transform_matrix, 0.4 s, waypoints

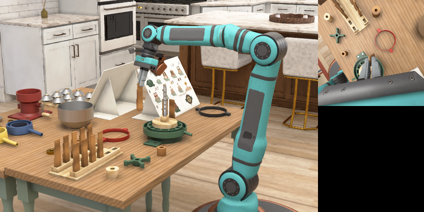R 533 -35 262, 15 30 -94, 87 -49 -1, 6. Camera -358 1987 798, 35 -89 -28, -93 -37 0
matrix: 0.463 0.874 0.151 0.533 0.821 -0.486 0.299 -0.035 0.334 -0.014 -0.942 0.262; gripper: 0.006

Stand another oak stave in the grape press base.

matrix: 0.591 0.784 0.190 0.487 0.740 -0.621 0.259 -0.129 0.321 -0.013 -0.947 0.229; gripper: 0.000
